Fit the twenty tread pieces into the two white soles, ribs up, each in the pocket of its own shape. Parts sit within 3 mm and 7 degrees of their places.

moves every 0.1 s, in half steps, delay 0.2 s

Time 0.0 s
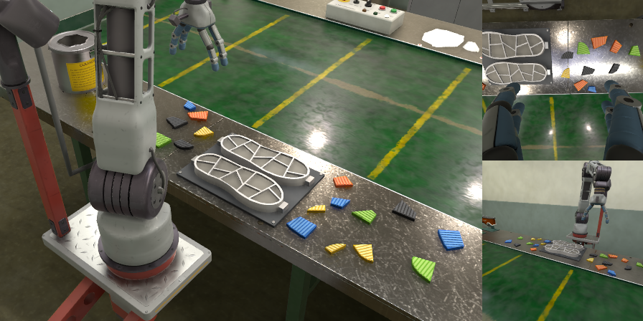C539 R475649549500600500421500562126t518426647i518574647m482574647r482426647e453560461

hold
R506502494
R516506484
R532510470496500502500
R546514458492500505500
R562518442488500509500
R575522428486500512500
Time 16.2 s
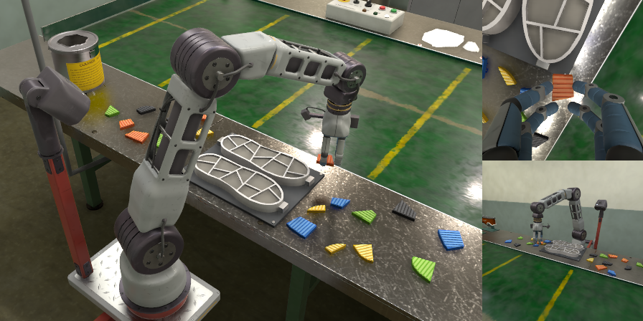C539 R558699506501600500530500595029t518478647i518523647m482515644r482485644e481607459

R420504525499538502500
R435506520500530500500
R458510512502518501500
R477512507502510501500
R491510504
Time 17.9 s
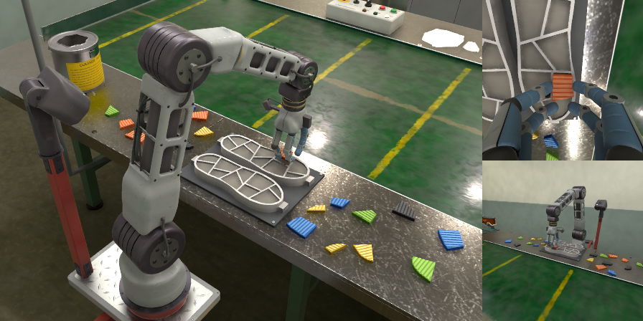C539 R537704514500600500559500580029t518478647i518523647m482515644r482485644e471605457

hold
hold
hold
R500502500
R500504500
hold
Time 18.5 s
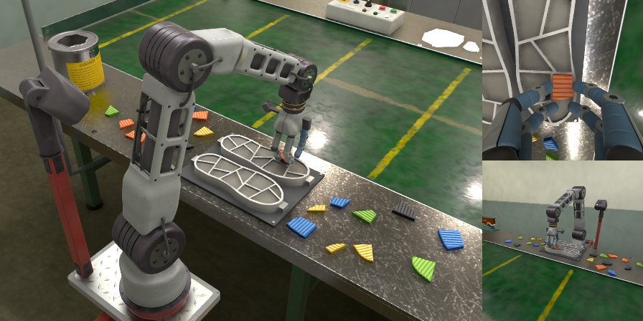C539 R537705514500600500559500580029t518478647i518523647m482515644r482485644e472605458

hold
hold
R500502500
R500504500
R500504500
hold
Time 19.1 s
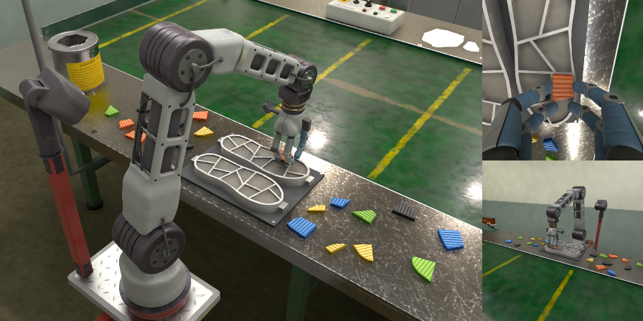C539 R537706514500600500559500580029t518478647i518523647m482515644r482485644e472605458

hold
R500504500
R500506500
hold
hold
hold
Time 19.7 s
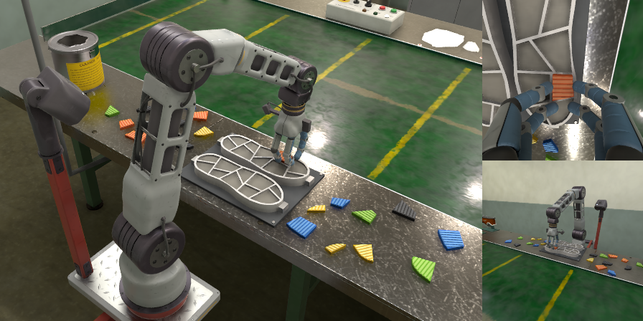C539 R537707514500600500559500580029t518478646i518523647m482515644r482485644e472605458

R501502498t500502499i500496499
R501500498t500500501i500499500
R501500498t500499500i500501500m500501500r500499500
R501500498
Rt500499499i500501500m500502500r500498500
R500498500t500499500i500501500m500502500r500498500
R500484500t500495500i500505500m500506500r500494500
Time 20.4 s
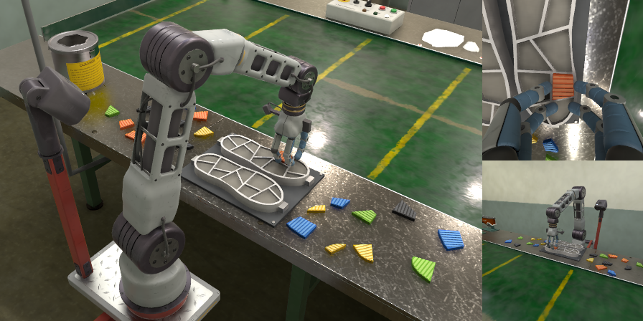C539 R537706514500600500559500580033t518477646i518525647m482516644r482484644e472605458

R500472500t500496500m500508501r500491501
R500478500i500503500m500508502r500491502
R500492500i500499500m500506502
hold
Rm500502500r500498500
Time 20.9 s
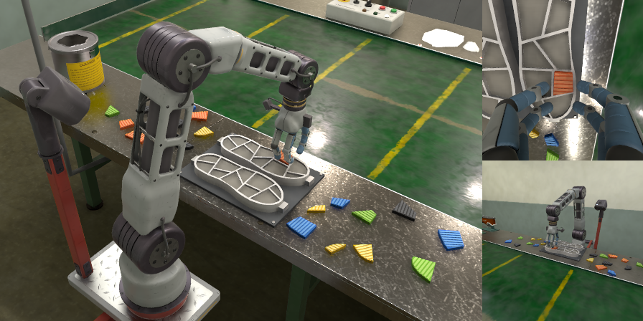C539 R537703514500600500559500580041t518472646i518530647m482525646r482475646e471604457

hold
R503498499499500497500t500503500i500496500m500496500r500503500
R508496498495500492500t500507500i500493499m500493500r500507500
R508496498492500490500t500509500i500490499m500490500r500510500
R505498499492500490500t500510500i500489500m500489500r500511500
R500500500493500489500t500510500i500489500m500490500r500510500
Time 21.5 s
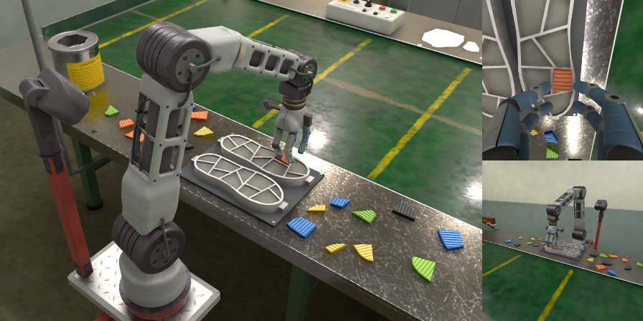C539 R538702514503600498559500580030t518477646i518524646m482523646r482477646e471604457

R497500501493500489500t500508497i500489496m500489496r500511496
R497500501493500491500t500500501i500499500m500499500r500500501
Rt500501501i500500501m500499501r500500501
R500502500t500506498i500492497m500492497r500508497
R500504500t500520490i500472486m500472485r500528485
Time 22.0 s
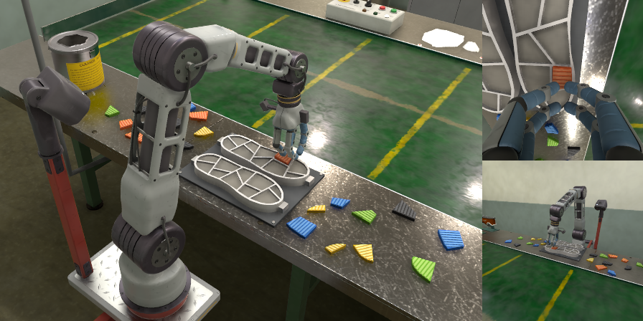C539 R539702513511599492560500580010t518487647i518512646m482512646r482487646e469604458

R500508500t500500501i500500501m500502501r500499501
R500516500t500498501i500503502m500501501r500498501
R500524500t500496502i500507503m500506503r500495503
R500530500
R500530500t500497502i500504502
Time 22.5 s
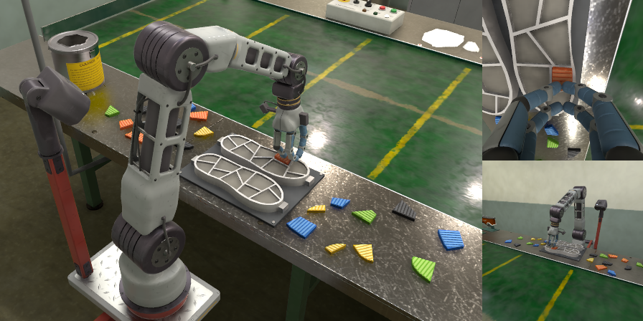C539 R539705513511599492559500580000t518492645i518508645m482508645r482491645e470604458

Ri500504503
Rt500498501i500500501m500495498r500505498
Rt500503499i500494498m500489495r500511495
Rt500507497i500488495m500483492r500516492
R500522500t500509497i500487494m500485492r500515492
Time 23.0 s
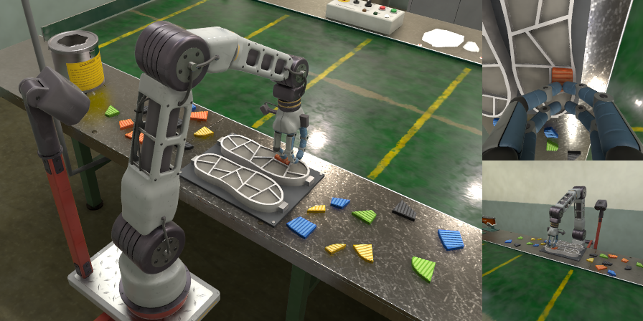C539 R539705513510599493559499580000t518491644i518507644m482507645r482493645e470605458

R502500501t501505500i500493498m500491496r500509496
R504476500t501498503i500503502m500501500r500499500
R511468493t500494503i500509503m500508502r500493502
R519472483t500494502i500509503m500508502r500492502
R520488482
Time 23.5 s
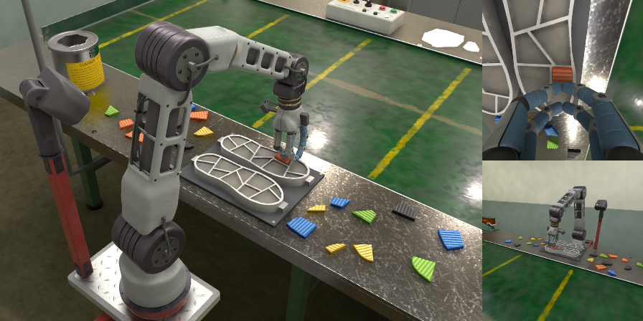C539 R539702513511599492559500581001t519490645i518507645m482508645r482492645e469604458

R517496487
hold
R504500498
hold
hold
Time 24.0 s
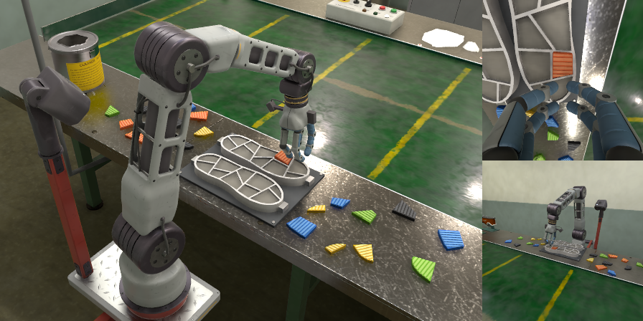C539 R543700510511599492559500580012t518486647i518514647m482514646r482486646e470604457

hold
R490498513499500497500
R480496530499500495500
R467496548498500492500
R459500557498500492500
R463508550498500492500
R475514534
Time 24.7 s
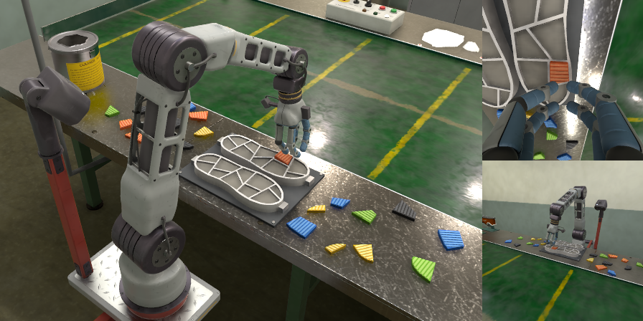C539 R539699515515599491560499580012t518486647i518514647m482514646r482486646e468604458

R488520516
R497522505
R500522500
R500516500
R502510497
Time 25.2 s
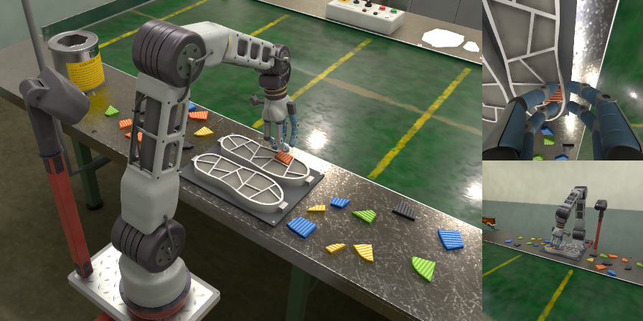C539 R534704523518598490560497580012t518486647i518514647m482514646r482486646e468605462

R506504494
R509500493
R509498493
R507500492
R507500492
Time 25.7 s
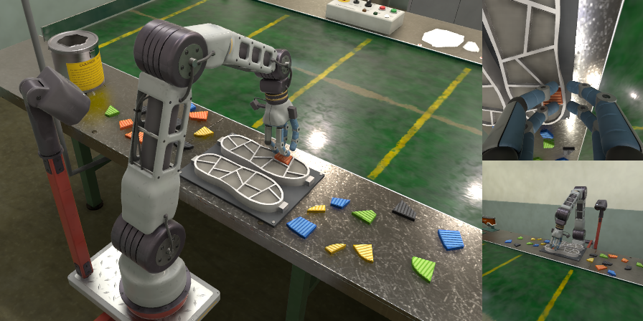C539 R535705522518598490560497580012t519486647i518514647m482514646r482486646e469605462

R506500494
Rt499498500
R500496500
R499494502t498498501
R499494502
